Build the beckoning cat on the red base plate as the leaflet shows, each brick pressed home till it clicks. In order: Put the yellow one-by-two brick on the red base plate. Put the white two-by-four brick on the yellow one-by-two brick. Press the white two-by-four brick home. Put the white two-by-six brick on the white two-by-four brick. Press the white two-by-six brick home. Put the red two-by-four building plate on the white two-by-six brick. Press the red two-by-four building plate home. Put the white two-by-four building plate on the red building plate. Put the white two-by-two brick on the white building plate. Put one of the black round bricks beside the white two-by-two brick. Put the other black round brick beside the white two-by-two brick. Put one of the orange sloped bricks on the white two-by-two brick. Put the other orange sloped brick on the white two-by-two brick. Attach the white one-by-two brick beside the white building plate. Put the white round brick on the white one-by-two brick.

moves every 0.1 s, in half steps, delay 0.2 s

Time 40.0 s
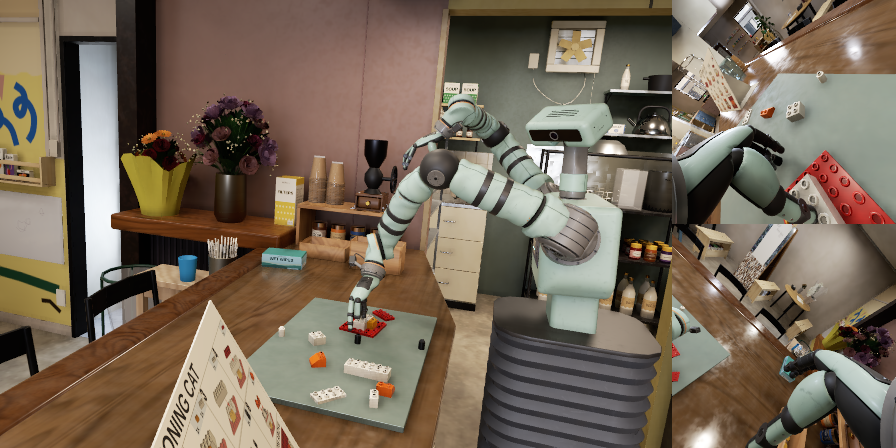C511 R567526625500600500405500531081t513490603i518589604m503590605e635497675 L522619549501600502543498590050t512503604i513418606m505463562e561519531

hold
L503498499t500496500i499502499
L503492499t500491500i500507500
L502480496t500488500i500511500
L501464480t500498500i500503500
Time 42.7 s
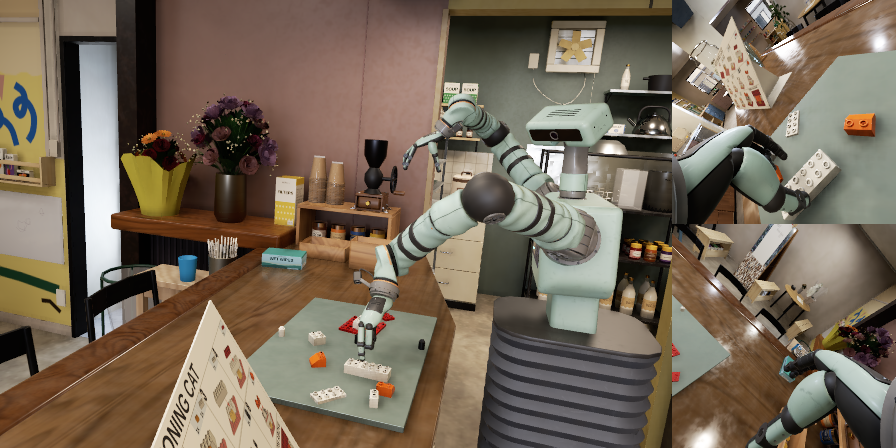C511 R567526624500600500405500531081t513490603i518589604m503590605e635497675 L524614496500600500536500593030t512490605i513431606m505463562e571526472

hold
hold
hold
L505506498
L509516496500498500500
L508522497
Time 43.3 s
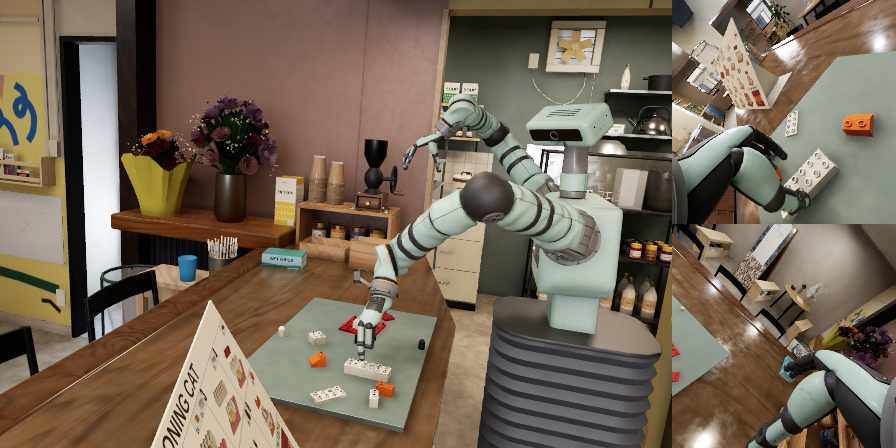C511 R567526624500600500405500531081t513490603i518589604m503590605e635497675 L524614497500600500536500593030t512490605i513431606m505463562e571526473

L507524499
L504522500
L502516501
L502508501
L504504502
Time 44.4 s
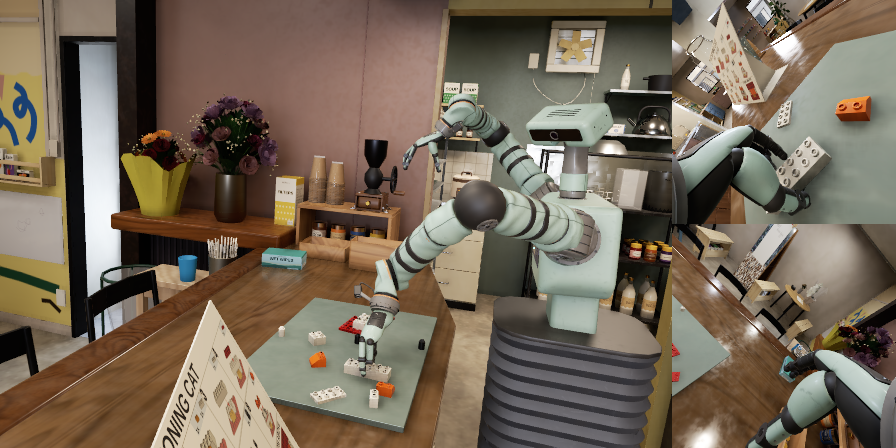C511 R567526624500600500405500531081t513490603i518589604m503590605e635497675 L525623496500600500535500594030t512490605i513431606m505463562e569530474

Lt500496500i500506500
Lt500495500i500506500
Li500506500
Lt500495500i500506500
Lt500493499i500507499
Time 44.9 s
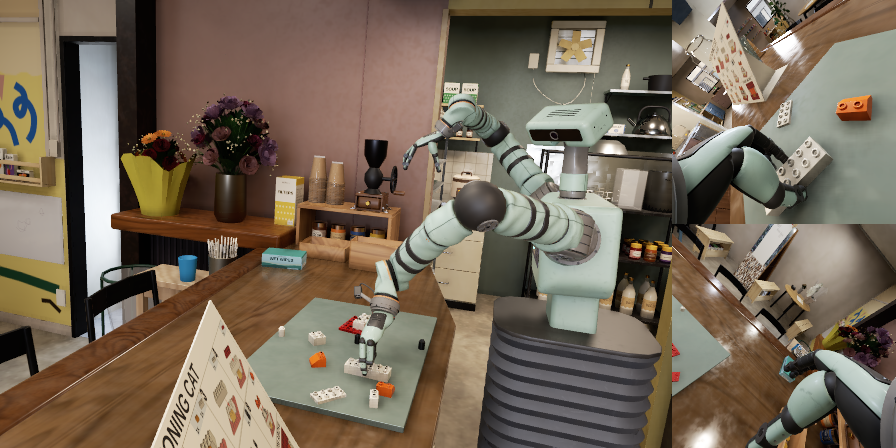C511 R567526624500600500405500531081t513490603i518589604m503590605e635497675 L525623496500600500535500594020t513484605i513440606m505463562e569530474

L502488501t502480495i503519494m500500498
L503478504t503469488i505530487m500500497
L503464511500506500500t504466485i506532484
L503452520500516500500t504465485i505534483m500500497
L504454543500532500500
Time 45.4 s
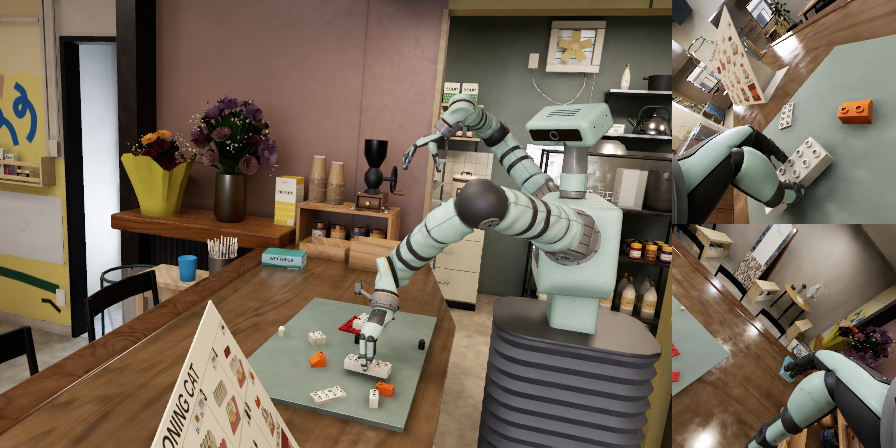C511 R567526624500600500405500531081t513490603i518589604m503590605e635497675 L525620497500600500536500593015t513480605i513443606m506463560e569529474

L503464567500548500500m500500497
L504476582500562500500
L504484590500568500500
L504488590500570500500m500500498
L504488590500570500500
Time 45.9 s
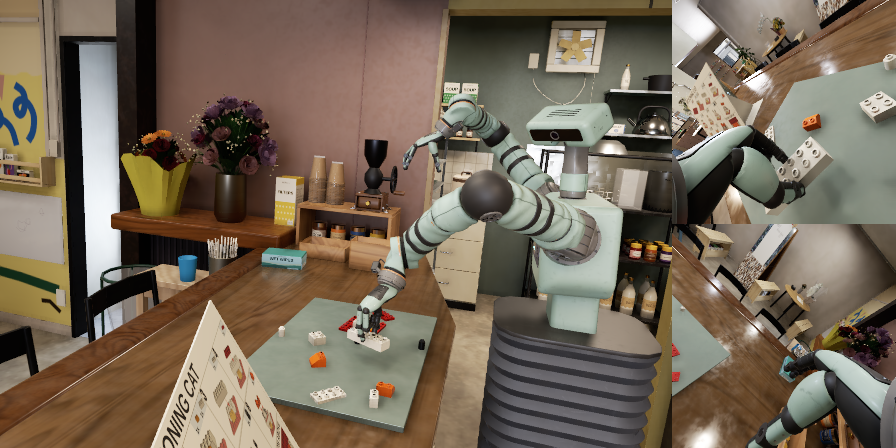C511 R567526624500600500405500531081t513490603i518589604m503590605e635497675 L526611510500600500566500575015t513480604i513443606m506463557e571525474

L506488591502570501500e489500517
L506490591502570501500m500500498e488500519
L506490591502570501500e487504520
L503490592503570499500
L503492588501568498500
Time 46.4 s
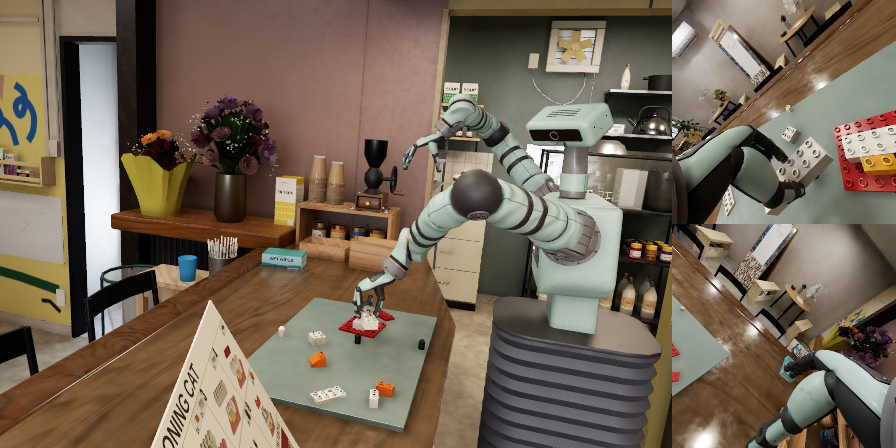C511 R567526624500600500405500531081t513490603i518589604m503590605e635497675 L526609537500600499599500512015t513480604i514443606m506463554e568526478

L503498581502562501500
L504508561502546501500
L505516539503530499500
L503520520503516499500
L502518505
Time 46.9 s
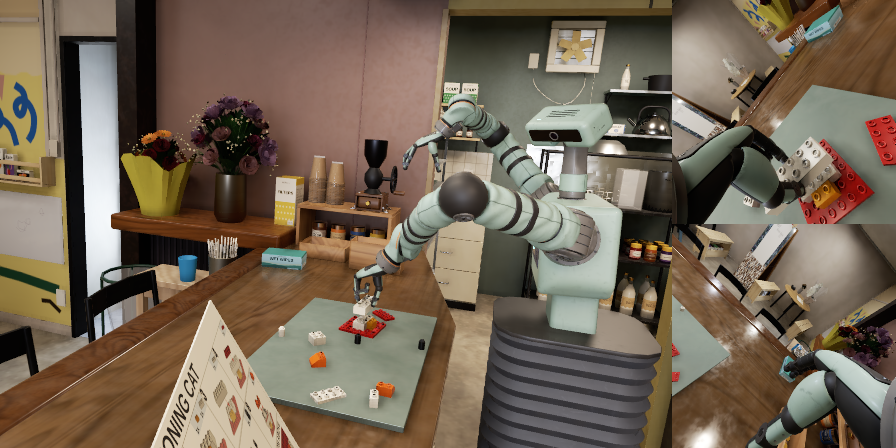C511 R567526625500600500405500531081t513490603i518589604m503590605e635497675 L527609557500600499593500462015t513480604i514443606m506463553e564528485

L503512499
L503506499
L502502501
L502500501
hold
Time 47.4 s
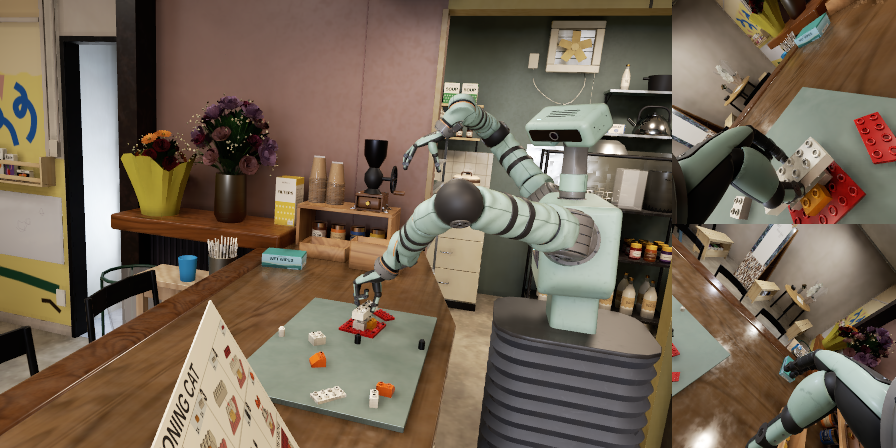C511 R567526624500600500405500531081t513490603i518589604m503590605e635497675 L527614559500600500590500456015t513480604i514443606m506463553e562531486

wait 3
L503498499
hold
hold
L500498496500498500500
L499500493500496500500
L500502496
L501502498
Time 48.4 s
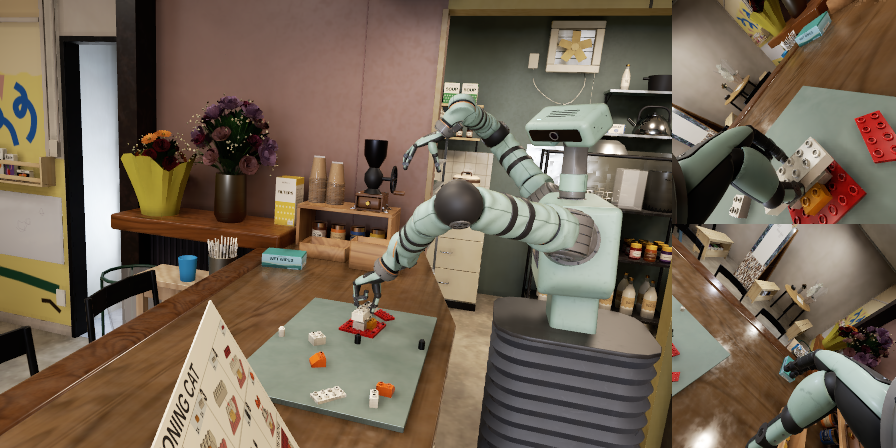C511 R567526625500600500405500531081t513490603i518589604m503590605e635497675 L526614559500600500590500457015t513480604i513443606m506463553e562532486

hold
L502502501
L502502501
L503500499
L503500499
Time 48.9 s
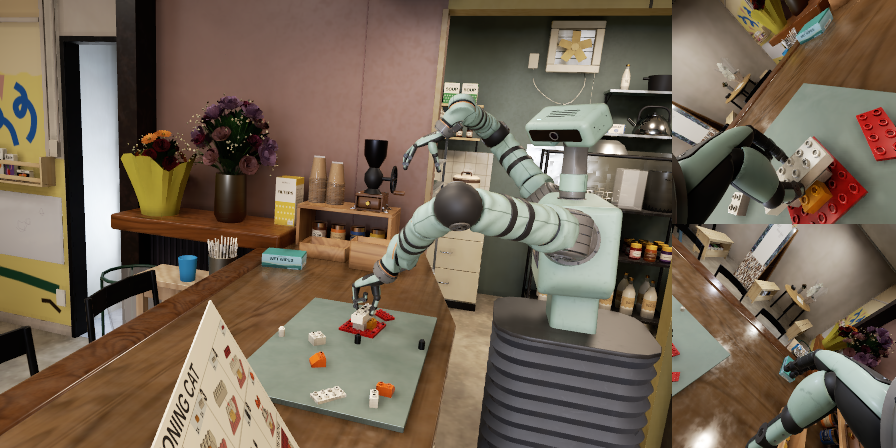C511 R567526624500600500405500531081t513490603i518589604m503590605e635497675 L526616558500600500590500457015t513480604i513443606m506463553e562533486

L503502499
L503504499
hold
L502504501
hold
hold
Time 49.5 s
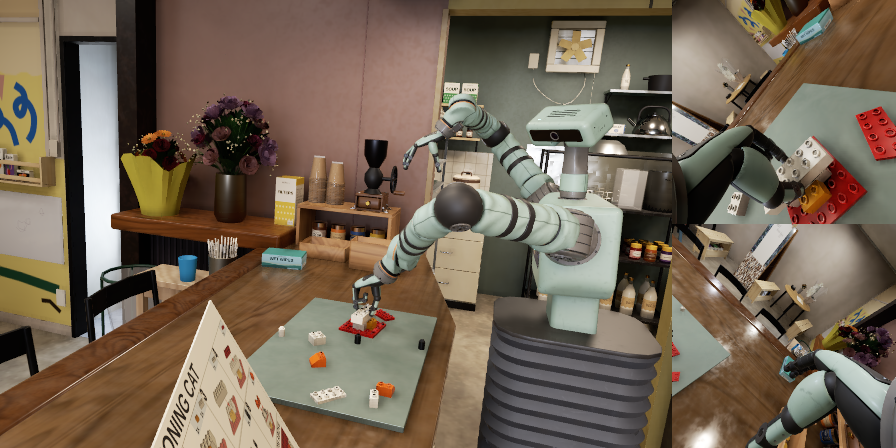C511 R567526625500600500405500531081t513490603i518589604m503590605e635497675 L526616558500600501590500457015t512480604i514443606m506463553e562533486

L503500499t506465485m500499499
L503496499e500492504
L502496501
hold
L503498499
L503500499
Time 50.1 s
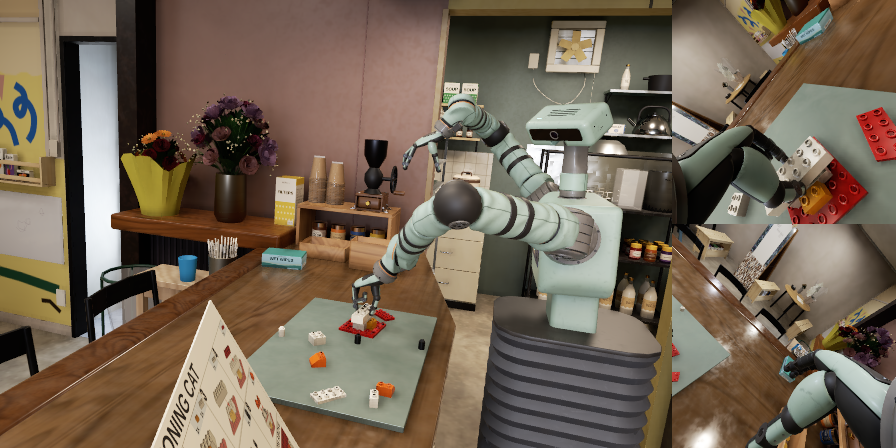C511 R567526625500600500405500531081t513490603i518589604m503590605e635497675 L526616558500600500590500457015t514480605i514443605m506462552e562532486

L502500501
L501500503
L502502501
hold
hold
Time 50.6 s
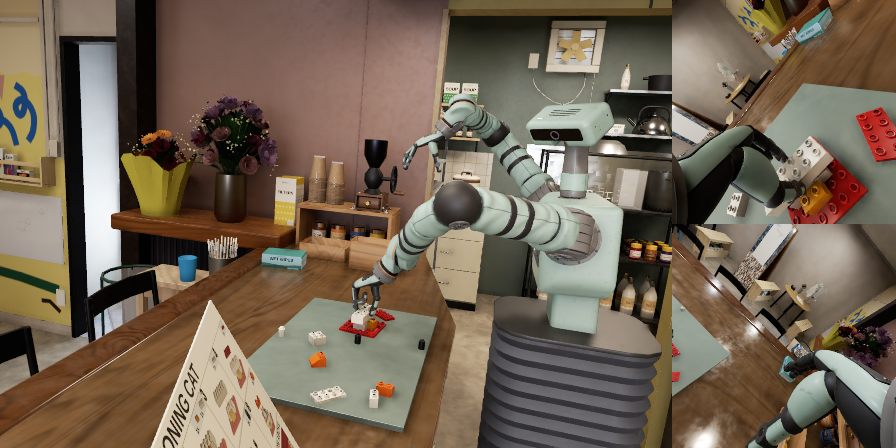C511 R567526624500600500405500531081t513490603i518589604m503590605e635497675 L526616558500600500590500457015t514480605i514443605m506462552e561532487

Lt502481495i502518494
Lt501500500i500501500
L503498499t500501500i500499500
Lt500501500i500499500
L503492499t500502500i500499500
L503482499t500502500i500498500
L500474500t500508499i500492499m500501504
L496474503t499505500i500493500m500502506
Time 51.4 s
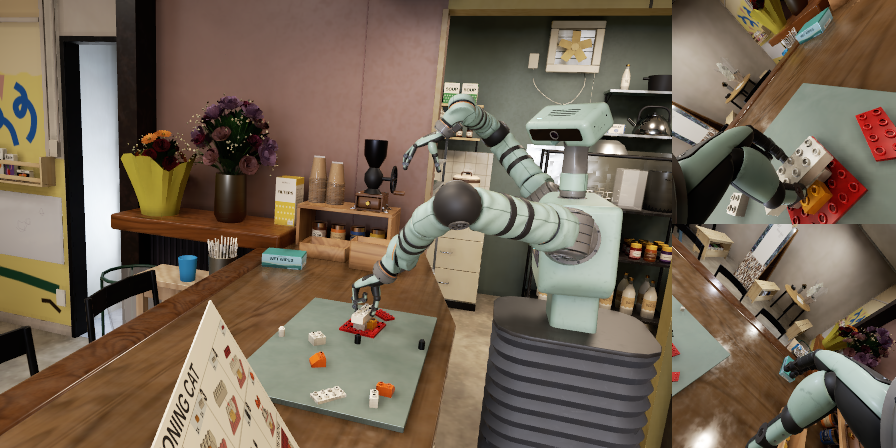C511 R567526625500600500405500531081t513490603i518589604m503590605e635497675 L526616558500600500590500457019t514483605i513440606m506462552e562532486

L486480509t499503500i499496500m500502506
L477490513m500500505
L477498513t500499500m500499504
L483504511t500499500
L492508507m500500502
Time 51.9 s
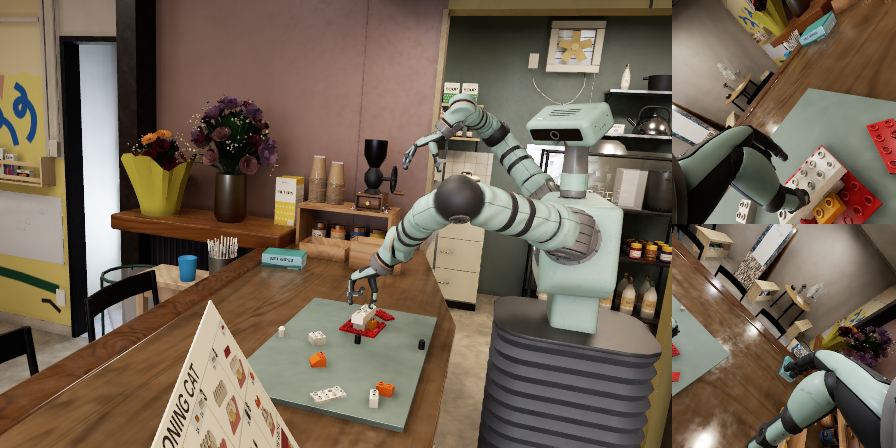C511 R567526624500600500405500531081t513490603i518589604m503590605e635497675 L523611560500600500590500457027t513488605i512434606m506464559e562530488

L499512502
L503516499
L504522497
L503530499
L501536498
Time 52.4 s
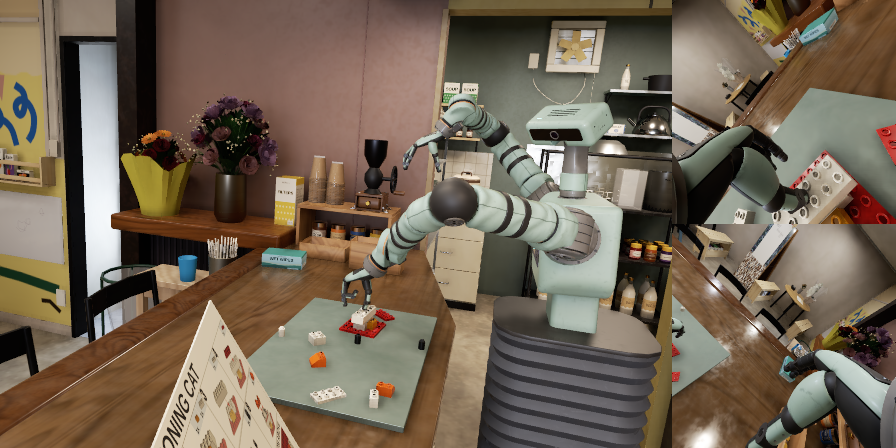C511 R567526625500600500405500531081t513490603i518589604m503590605e636497675 L520613562500600501590500457027t513488604i512434606m506464562e560531490

hold
L498532495
L497524494t504501502
L498516495t505501502
L498510495
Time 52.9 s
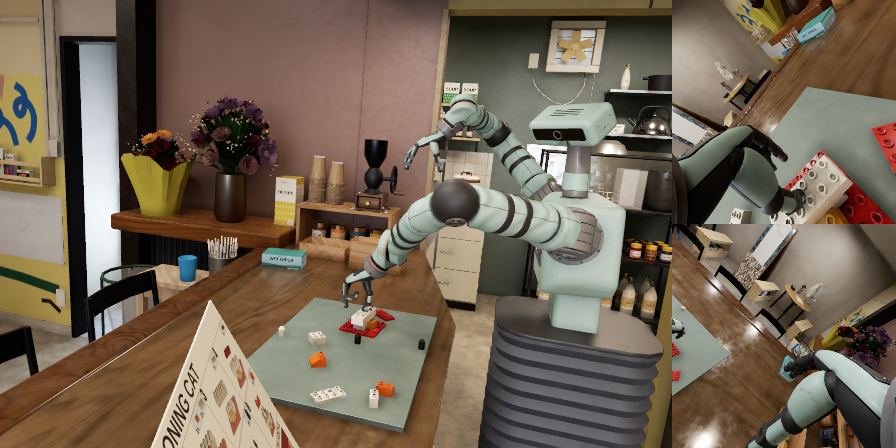C511 R568526625500600500405500531081t513490603i518589604m503590605e635497675 L521614562502600500590498457025t510487603i512434606m506464562e560532491

L500504496
Lt504501501
hold
hold
hold
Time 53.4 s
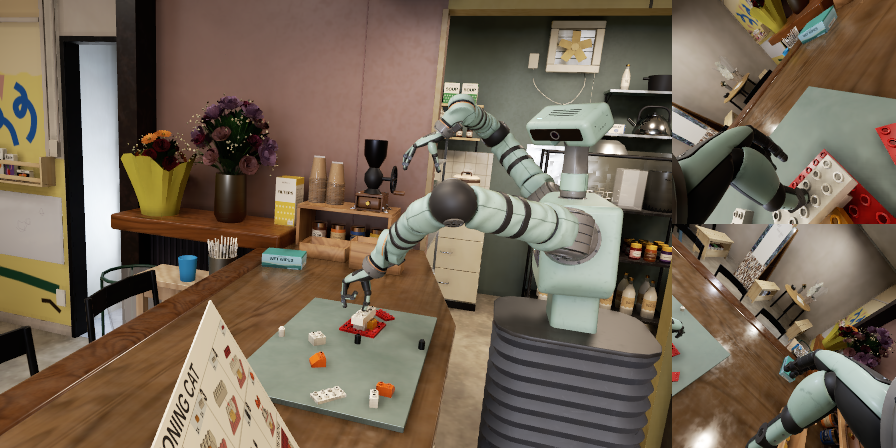C511 R567526625500600500405500531081t513490603i518589604m503590605e635497675 L520614562502600500590499457027t513488605i512434606m506464562e560532490

L503498499e500494504
L503492499t502501500e501494503
L502482501e503492499
L503474499t498500500
L505474498
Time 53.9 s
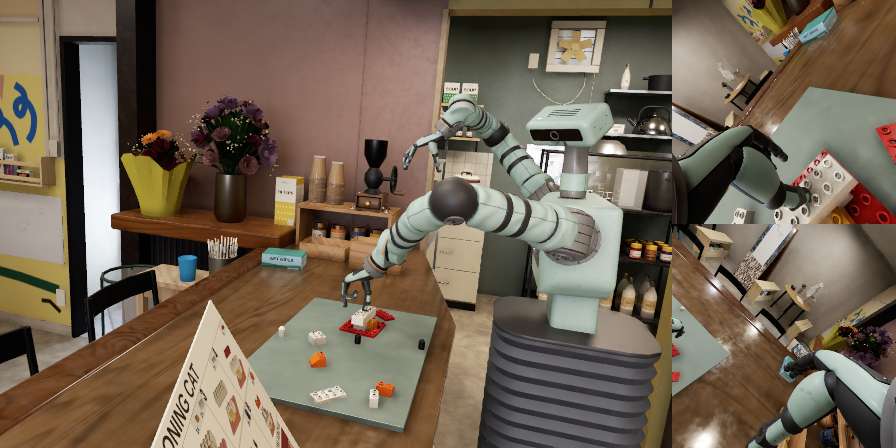C511 R567526625500600500405500531081t513490603i518589604m503590605e635497675 L520613561501600500590499457026t515488605i512434606m506464562e560531490

L504480500t498499500
hold
L500496500t499500499
hold
hold
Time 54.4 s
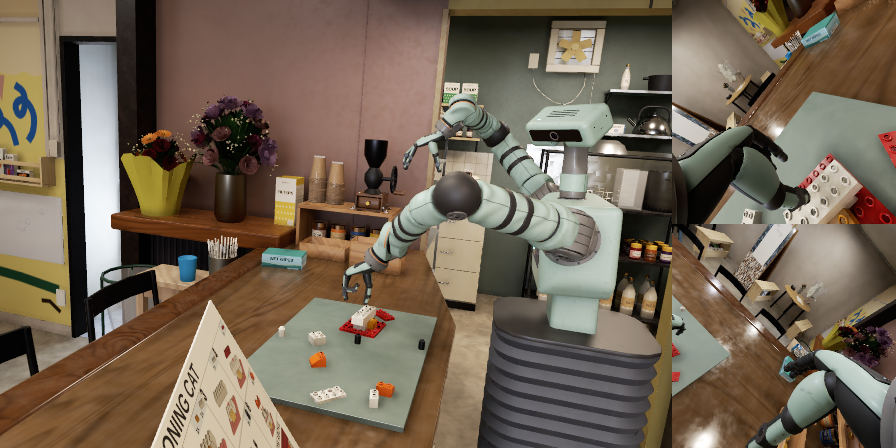C511 R567526624500600500405500531081t513490603i518589604m503590605e636497675 L520609561500600500590500457026t513488605i512434606m506464562e562528489

hold
Lt500502500i500497500
Lt500509501i500489500
Lt500517500i500482499
Lt500520499i501483499
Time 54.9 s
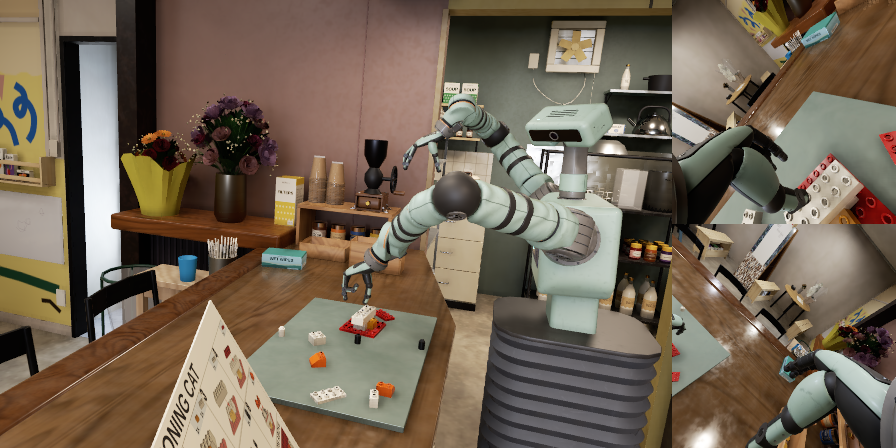C511 R567526624500600500405500531081t513490603i518589604m503590605e636497675 L520609561500600500590500457028t513489604i512432606m506464562e562528489

Lt500515498i501487498
hold
hold
hold
L506488501503498504500t500493501i500503501
L510480503503494508500t501490499i500508501
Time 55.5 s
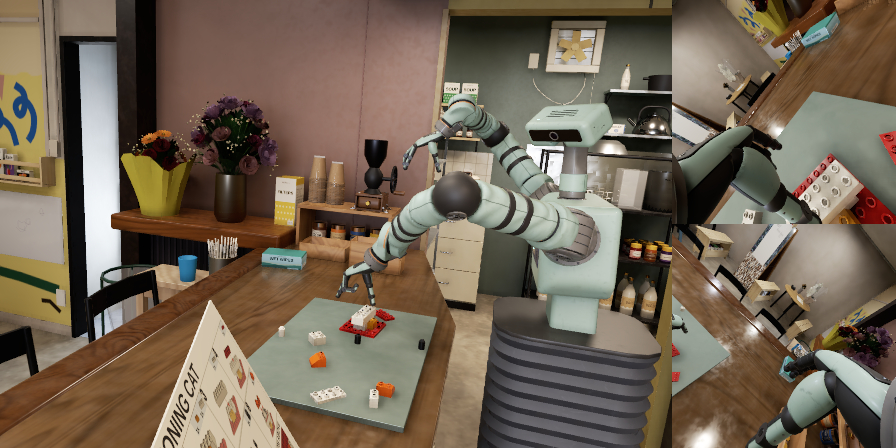C511 R567526625500600500405500531081t513490603i518589604m503590605e635497675 L520609561500600500590500457060t512510603i513411604m506464562e562528489

L519480512502480505500t500487494i499511497
L531484523501464503500t500487488i500512492
L546496538500450500500t500489488i500512487
L554506547498438499500t500496493i501509489e479484604
L555510550498432499500t500497496i500503494e486480626
